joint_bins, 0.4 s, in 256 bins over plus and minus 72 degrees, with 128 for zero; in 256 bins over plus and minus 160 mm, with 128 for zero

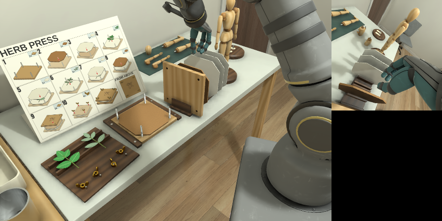R joints 18 31 -31 90 -16 52 89, 376 -381 206, 15 5 -99, -51 -85 -12, 13, tips 13 26 105, 18 52 105, 4 52 105. Torso joints 579. Base. Camera 186 409 586, 29 -74 -61, -94 -34 -2

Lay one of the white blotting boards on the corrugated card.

133 134 129 123 124 123 115 41 128 128 128 128 128 128 128 128 128 128 128 128 128
